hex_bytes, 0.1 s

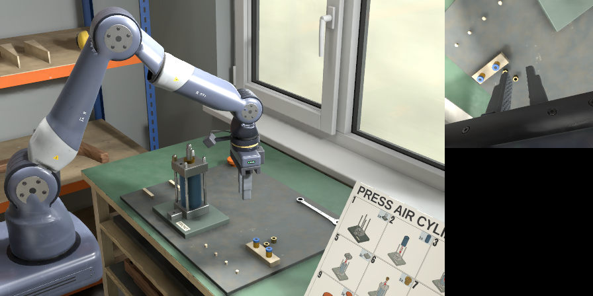R 42 673 1261, -1 100 1, -23 -1 97, 23. Base. Camera 826, -1 40 92, 100 2 0

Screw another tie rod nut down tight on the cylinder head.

7987378BA80A7FF600CA8800800800
